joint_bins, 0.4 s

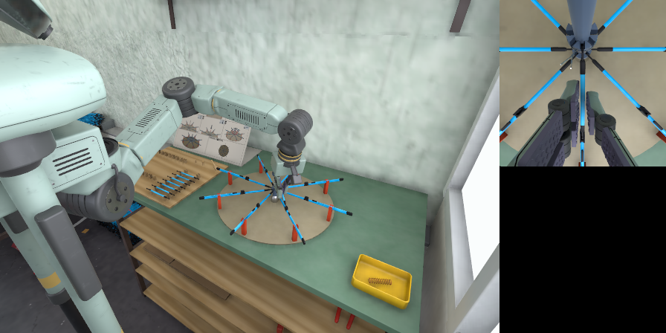R joints -16 111 90 108 82 95 44, 638 -251 97, 20 19 -96, 71 -71 0, 8. Torso joints 598. Base. Camera 25 -530 562, 73 48 -50, 54 -84 -1

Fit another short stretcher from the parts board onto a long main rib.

128 130 126 127 126 129 129 30 128 128 128 128
